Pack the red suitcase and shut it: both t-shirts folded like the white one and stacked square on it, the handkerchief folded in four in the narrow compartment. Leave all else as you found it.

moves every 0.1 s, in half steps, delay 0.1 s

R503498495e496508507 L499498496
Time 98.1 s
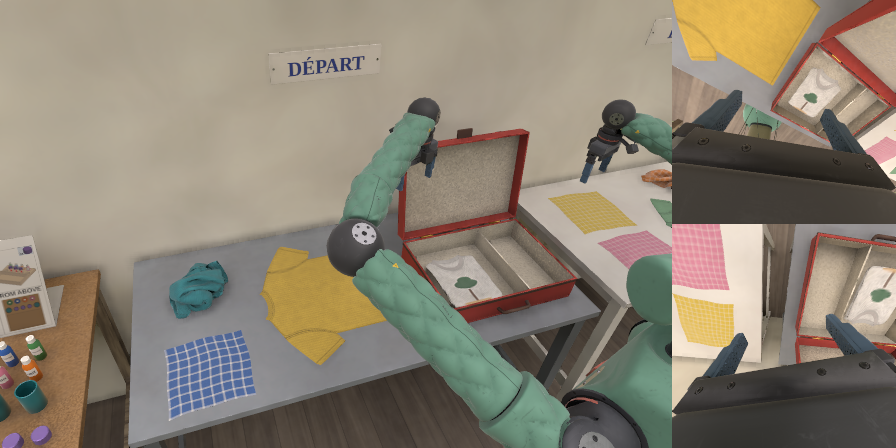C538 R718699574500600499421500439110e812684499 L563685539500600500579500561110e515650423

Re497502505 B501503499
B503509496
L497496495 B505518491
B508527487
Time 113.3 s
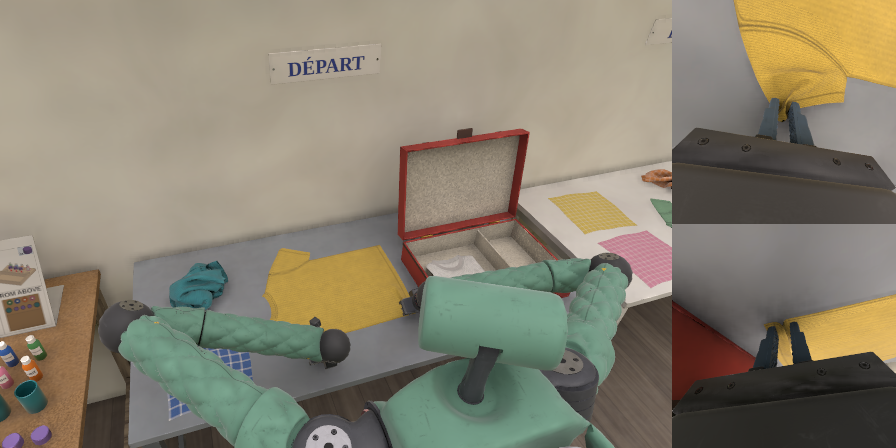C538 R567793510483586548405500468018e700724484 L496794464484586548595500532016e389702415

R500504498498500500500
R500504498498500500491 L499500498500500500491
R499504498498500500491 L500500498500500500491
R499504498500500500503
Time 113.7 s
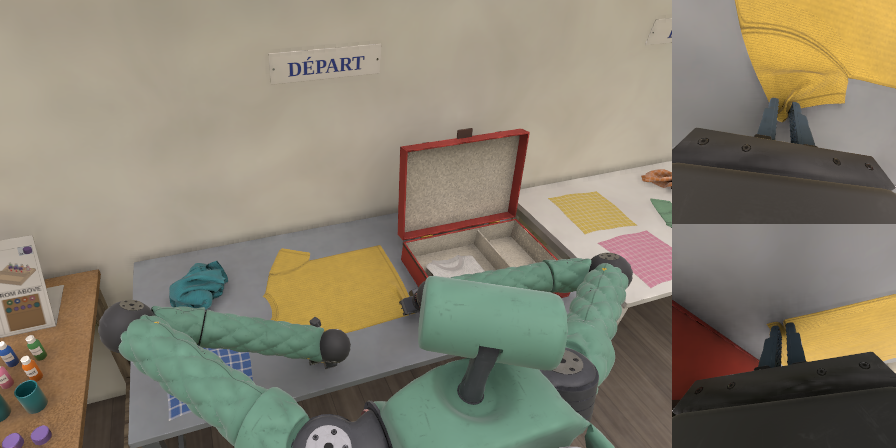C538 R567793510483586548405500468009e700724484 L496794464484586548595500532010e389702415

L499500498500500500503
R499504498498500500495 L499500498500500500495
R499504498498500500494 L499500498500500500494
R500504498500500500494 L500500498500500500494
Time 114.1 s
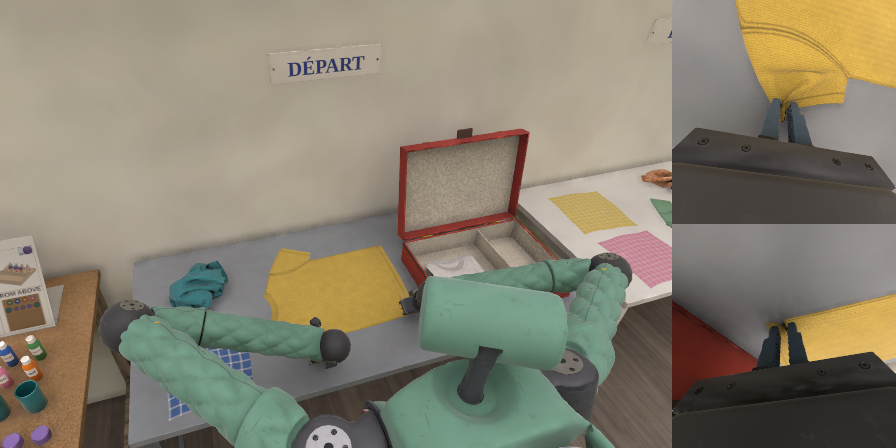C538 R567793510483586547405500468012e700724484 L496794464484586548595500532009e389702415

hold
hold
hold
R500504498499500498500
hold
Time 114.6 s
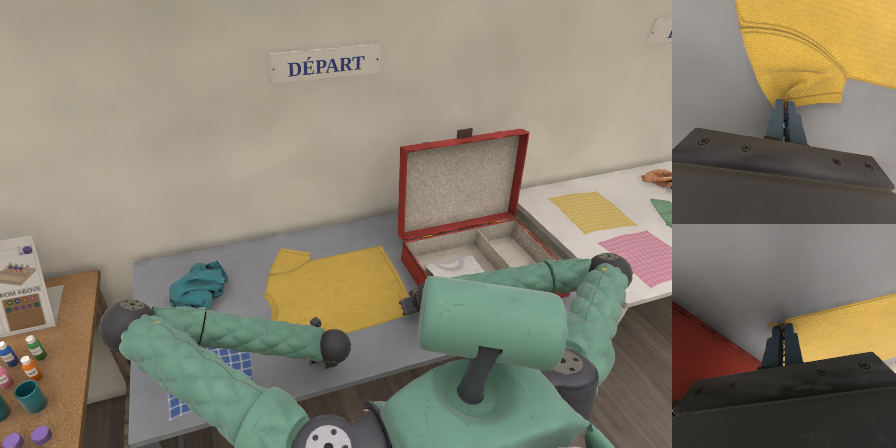C538 R567793510483586548405500468004e700724484 L496794464484586548595500532004e389702415

hold
L499500498
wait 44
R498490500490500498500e497504503 L498476500489500495500e498470493
R498478500483500494500e486478515 L497450503479500493500
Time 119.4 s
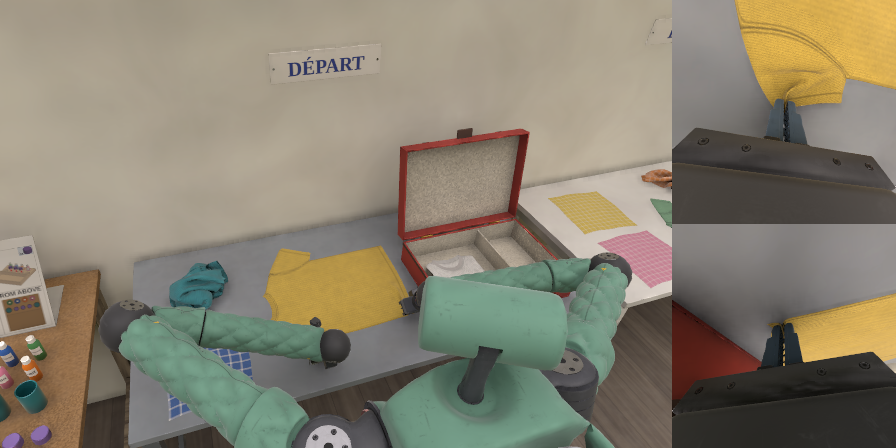C538 R567793510484586548405500468004e700724484 L496794464484586548595500532004e389702415

R497470503481500493500 L495436511477500492500
R497468505481500493500 L494440517478500491500
R496472509481500493500 L490444526476500490500
R493476513481500493500 L486448532475500492500
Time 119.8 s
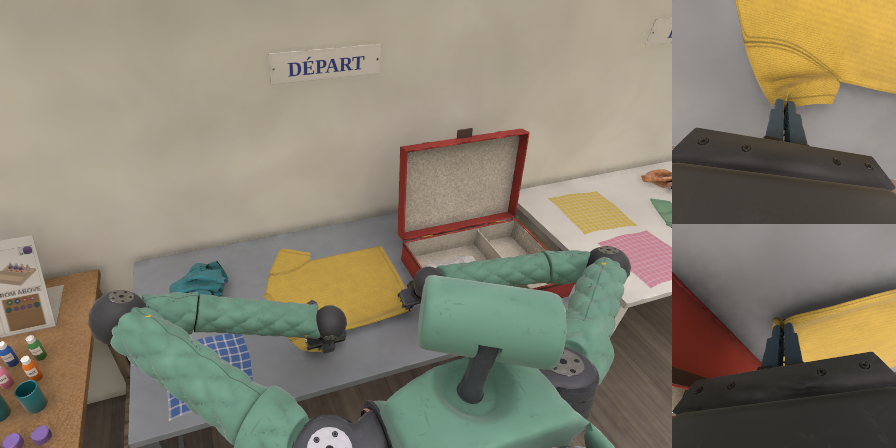C538 R567789511487593536405500468004e698719486 L495783466489594533595500532004e388691412

R492476517481500493500 L484452541477500492500
R493478519481500491500 L483456547477500492500
R493480519481500491500 L482460549475500492500
R491480520481500493500 L481462555475500492500
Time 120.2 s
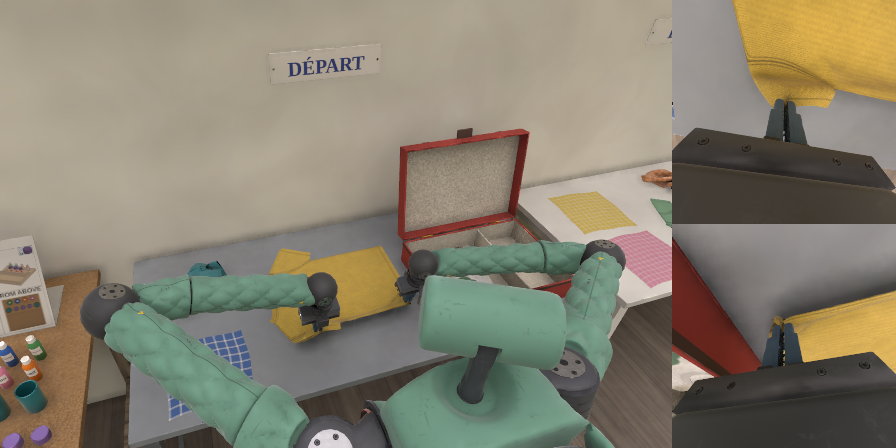C538 R566784514492597522405500468004e695716490 L492773475495599516595500532004e387684410

R491482522481500493500 L477468560477500492500e517494525
R490484524481500493500 L477474562477500492500e518500529
R490488526481500493500 L476480564477500492500e524502537
R490490526483500494500 L476486564477500492500
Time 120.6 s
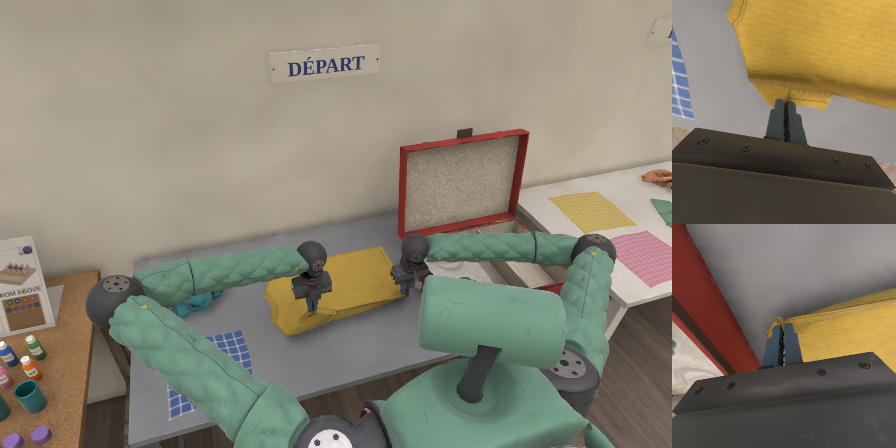C538 R564781521498600506405500468004e688714494 L487766490501600496595500532004e391681415

R490492526483500494500 L476492566477498492500
R490494526481500493500 L476498564477500492500
R490498524481500493500 L477504562477500492500
R490500524481500493500 L477508562477500492500
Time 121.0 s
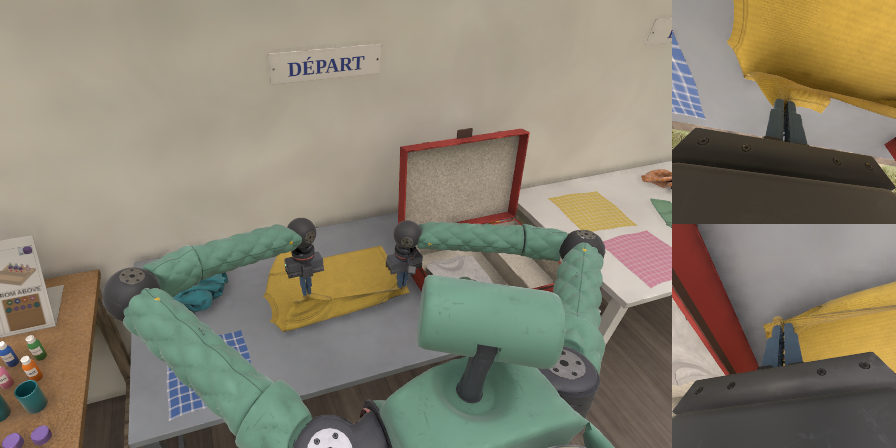C538 R562780526502600494405500468004e683714497 L482765503507598480595500532004e395683422

R491502522483500492500 L477516560477500492500e542532555
R491504520483500492500 L479522555479500493500e548534559
R491508519481500493500 L482526551479500493500e552540560
R493510519481500493500e457512518 L483532547477500492500
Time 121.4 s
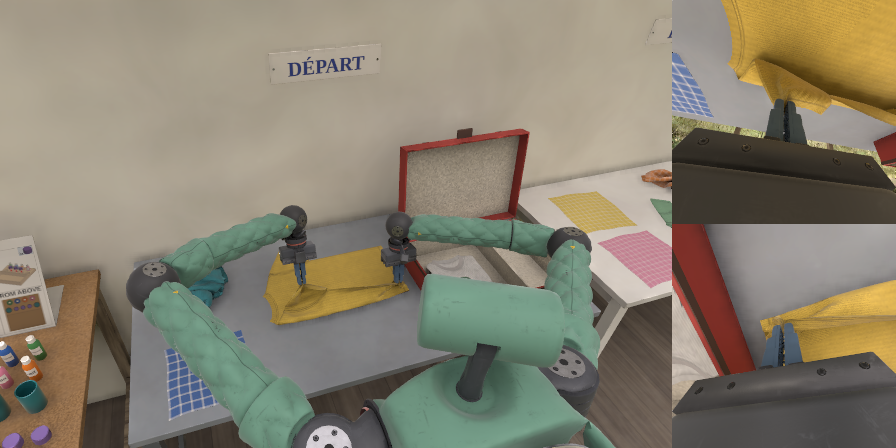C538 R560781532507598480405500468004e675714501 L478768516512592464595500532004e403689432

R494510517481500493500e452508519 L484536541477500492500
R492512515483500494500 L485540536477500492500
R494518509483500494500 L488546526477500492500
R496516507483500494500 L491546520477500492500
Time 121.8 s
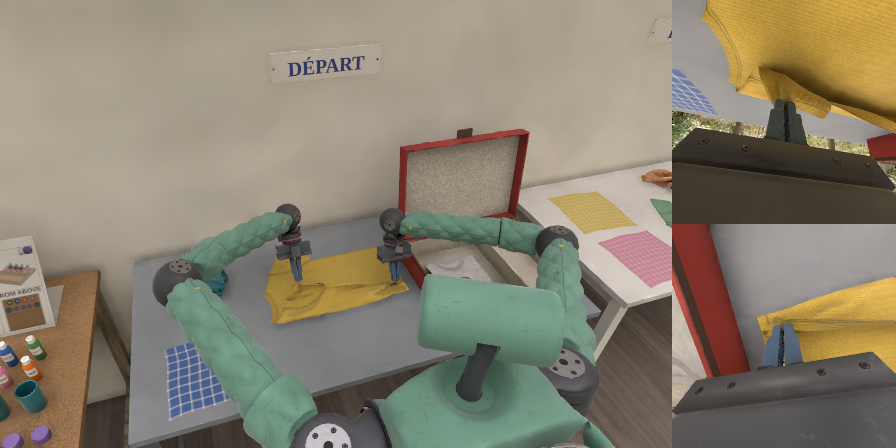C538 R559784536511594466405500468004e668716504 L474776526518583448595500532004e413698442

R499516504481500493500 L495548513477500492500
R498516501483500494500 L496546507479500493500
R498510500491500496500 L498528501
R499502498497500497500 L499508498496500499500
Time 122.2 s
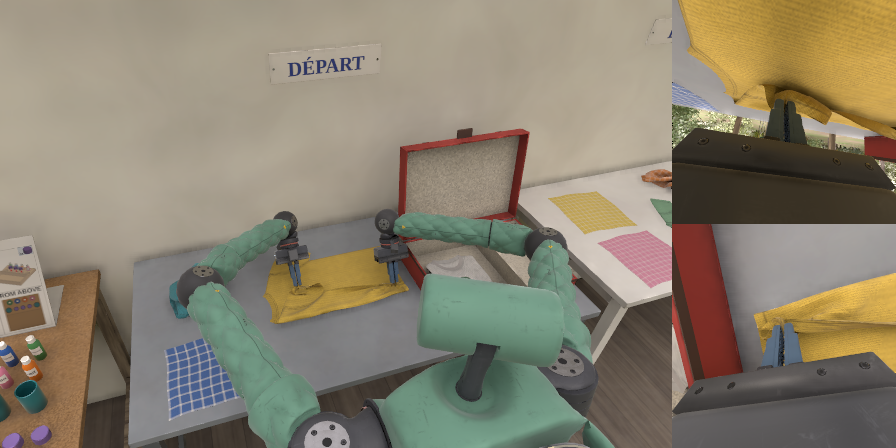C538 R558789537515587453405499468004e661720506 L473788530523571433595500532004e423710450

hold
hold
hold
hold
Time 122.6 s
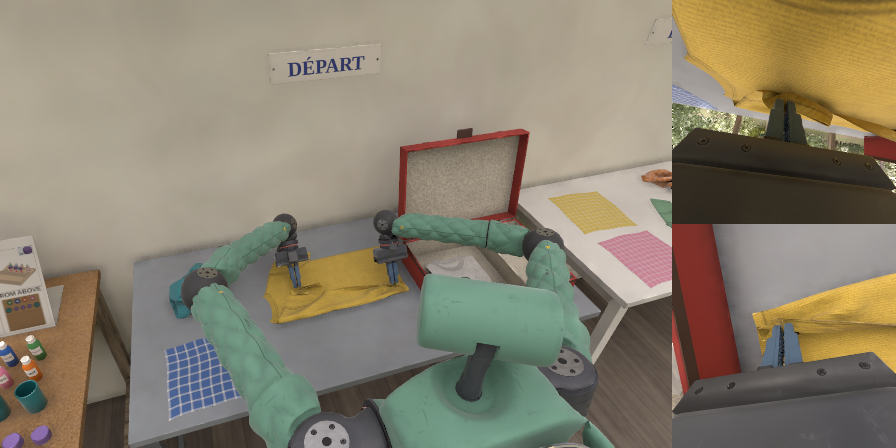C538 R558789537516587453405500468004e661720506 L473788530523571433595500532004e423710450

R496496501498500500516 L497498503496500499516
R494494507496500499531 L496494509494500499531
R492490515 L494492517
R490486518500500500526 L491486522498500500522
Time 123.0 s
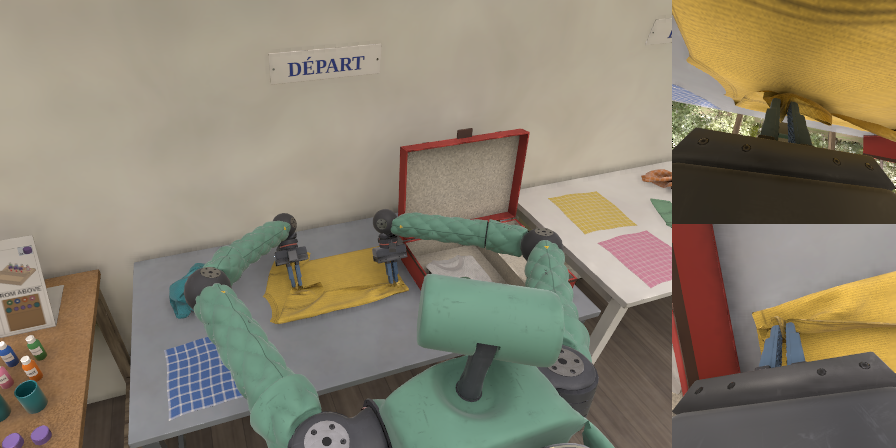C538 R557789538516586451405500468019e660720507 L473788531523569431595500532023e425711452

R489476520506500501500 L490478526502500500500
R489470520512500503500 L488470526508500502500
R489460512512500503500 L491462519512500503500e523480514
R487452503510500502500 L494452509515500506500e508474508
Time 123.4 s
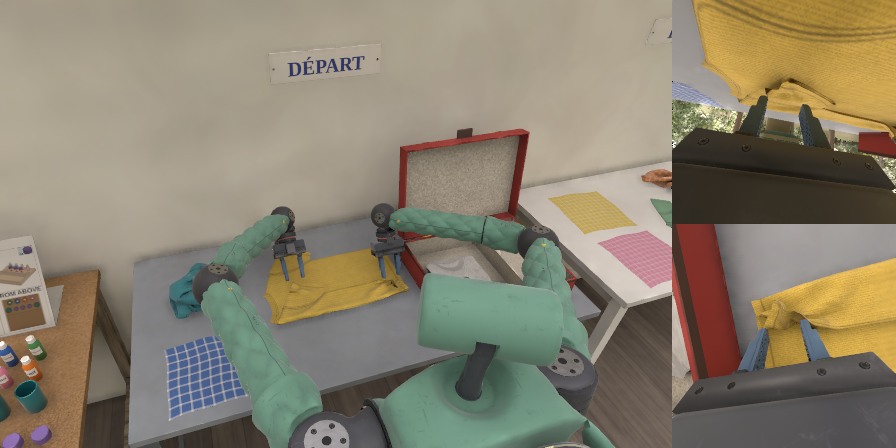C538 R555785543515588454405500468045e658718508 L471784537523570432595500533045e429710454

R484434500511500505500 L494436509519502507500e500462500
R480420497515500506500 L493422513525500508500
R480408499517500506500 L492410515527500508500
R480410499517500506500 L492410515527500508500
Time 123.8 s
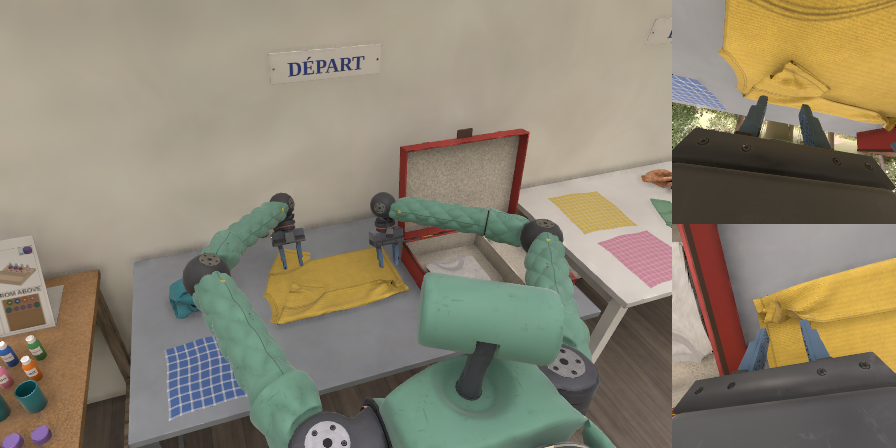C538 R552772544513592462405500468045e659711508 L469772540520580443595500532045e424699451

R479410501515500506500 L492412515527500508500
R478412499516500504500e482460506 L492412515527500508500e496452491
R478410499516500504500e482458506 L490412514527500508500e499450494
R478410499515500506500e483462504 L490412514525500508500e502452492
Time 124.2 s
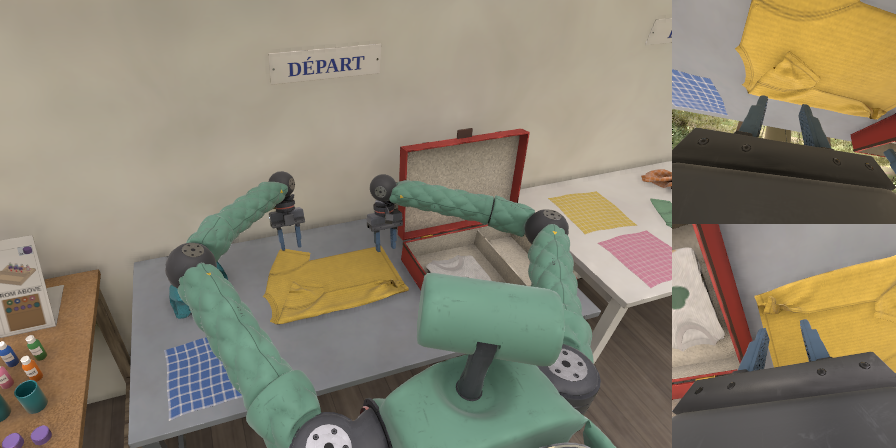C538 R548754544509596474405500468045e660702508 L468753544514590460595500532045e419685446

R484426500513500505500 L493426511521500507500
R488448499510500502500 L496448507515500506500
R494472499504500501500 L497474503508500502500
L498490500504500501500
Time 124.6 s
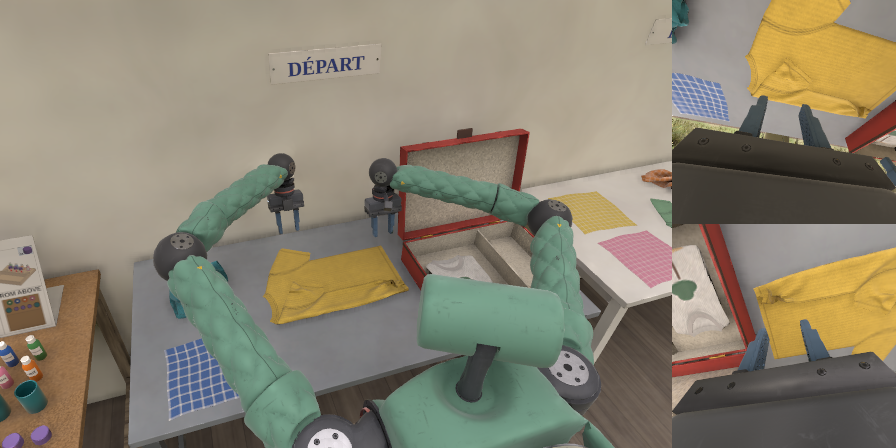C538 R544738545506598484405500468045e659694508 L467737547508596475595500532045e417674442

L499498498
hold
R499496496
hold
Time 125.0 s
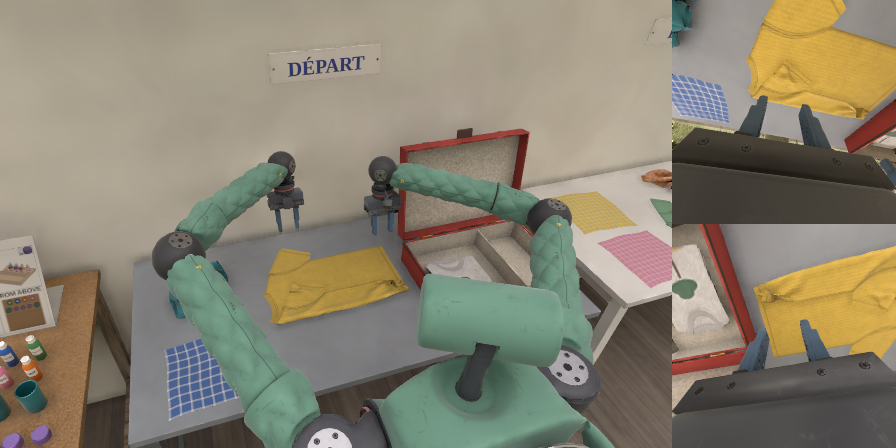C538 R544738545506598483405500468045e659694508 L467737547508597476595500532045e416674441

hold
R499496496 L499496494
hold
hold
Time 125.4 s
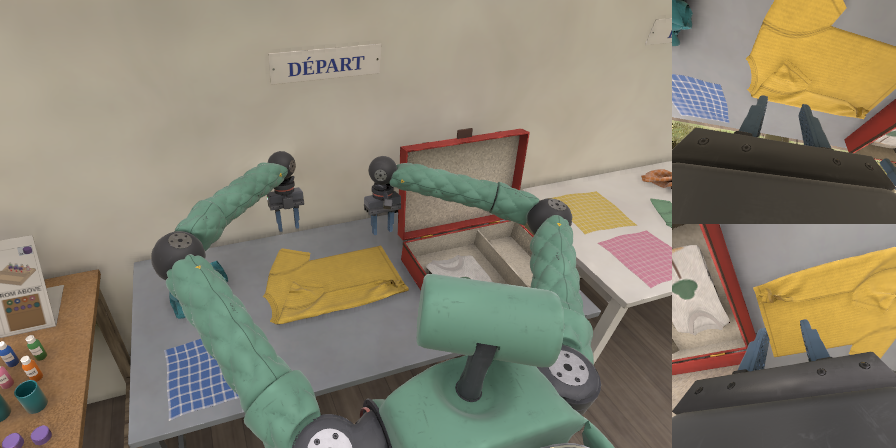C538 R544737545506598483405500468045e659694508 L467737547508597476595500532045e416674441

hold
R497498505504506499500 L497502505
R493498513507514496500 L494506515
R491500522510522494500 L492512527502500500500
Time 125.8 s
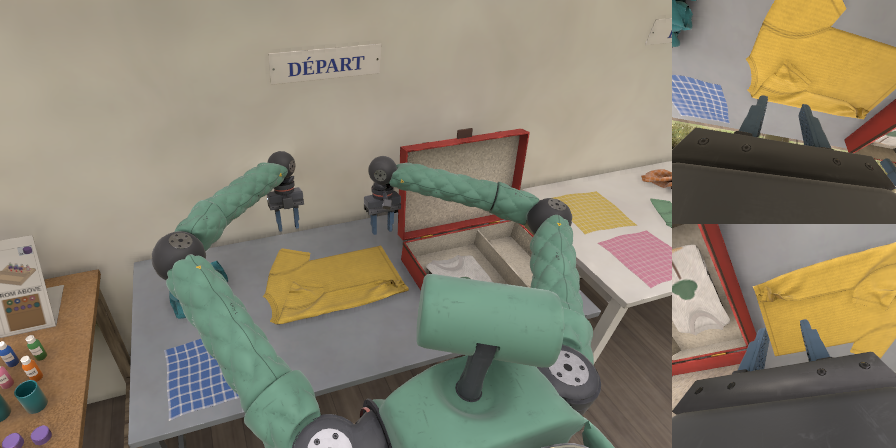C538 R544738546506599485404501471045e659694508 L466738548508597476595500532045e416674441

R489502530512528493497 L490514533504500501500
R488502532514530491500 L490518535504500501500
R489502528516530492500 L490518535504500501500
R491506529516530492500 L490520533506500501500
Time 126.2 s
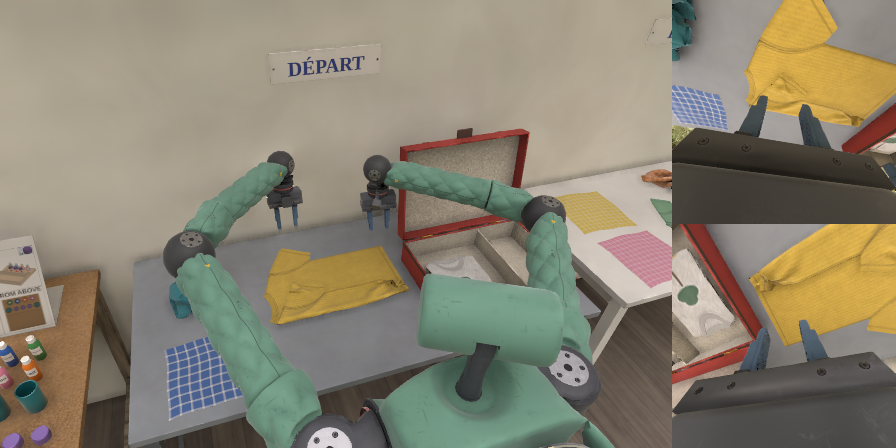C538 R542739553509599492401509492042e655692509 L465742556508597477595500532045e421677446

R491510529514532491500 L490520533
R489512528514532491500 L490522533506500501500
R491514529516532492500 L490526533
R493516527516530492497 L491526529505500503500
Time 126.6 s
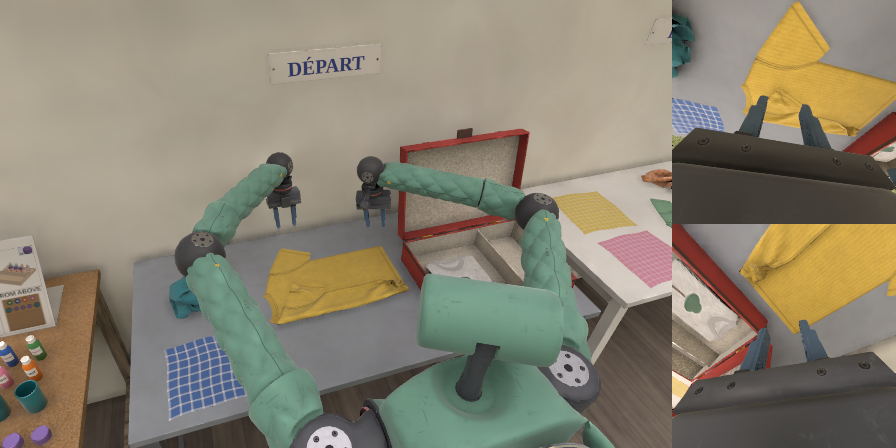C538 R540742559515599500402515516042e650691510 L463747563507598481595500532045e425681450

R493518527514530491500 L492528527505500503500
R494520525514530493500e459504509 L492528527
R494522523514530493500 L492530525504500501500e549534536
R496522526516532492500 L494532523506500501500
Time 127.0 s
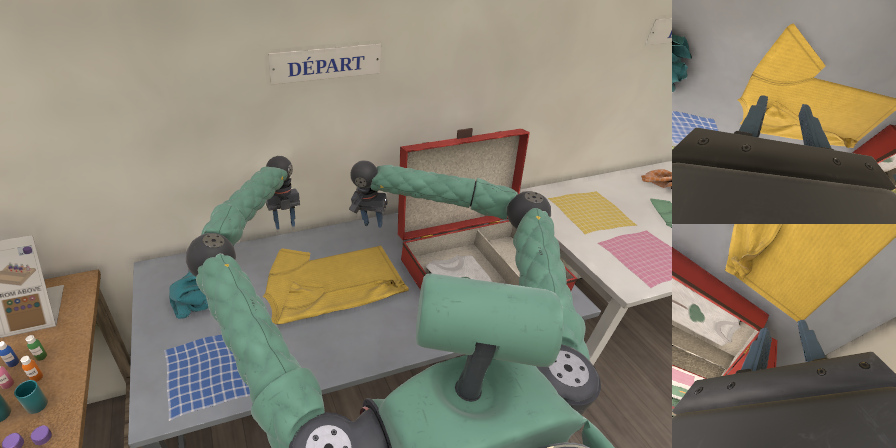C538 R539747566521597506410517540039e645691511 L461754570506598483595500532045e430685454

R496524526516532492500 L493532521508500502500
R496526524514530491497 L494538517506500501500
R499528522514530491500 L495538513506500501500
R499530522514530491500 L495538511
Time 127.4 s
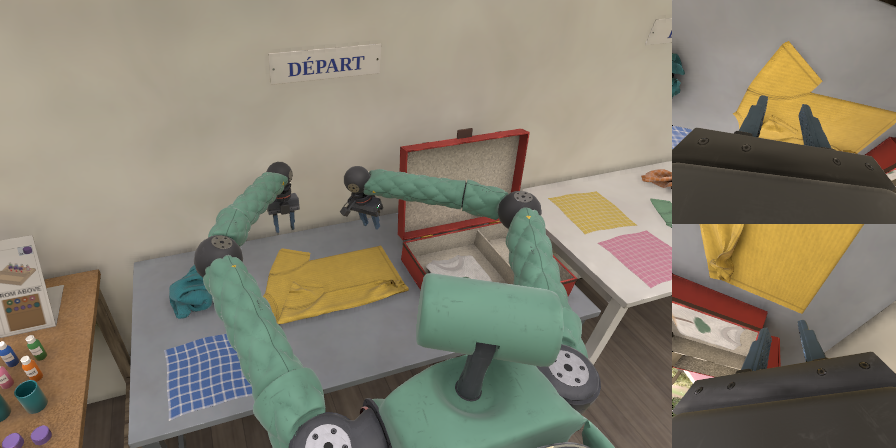C538 R538754572531594511425517564036e637692513 L460763576504599488595500532045e434690457

R499530522514532491500 L496538507
R501534521516532494500 L499540506
R509540523517530496497 L497540505
R518552527517530496500 L499538504
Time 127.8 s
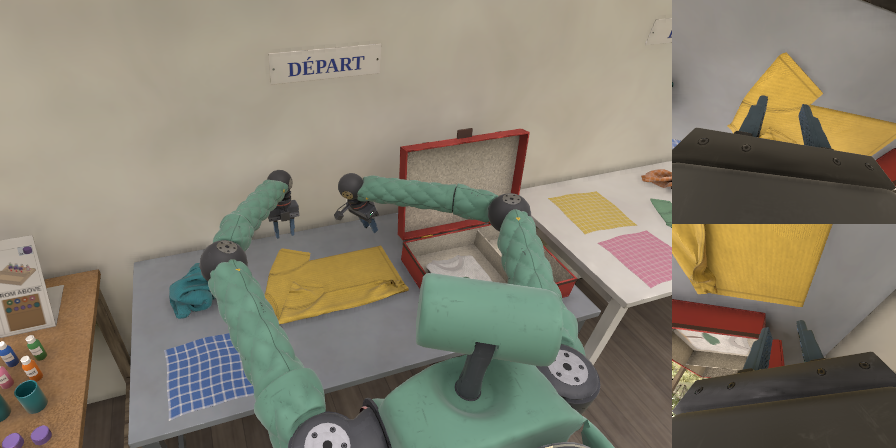C538 R539761577538592513441513579033e632694514 L459771578504599488595500532045e436695458

R530568528515530497500 L500540502
R539576528515528497500 L498540501
R542572529515526499497 L498538500
R534560521513520499500 L500530498
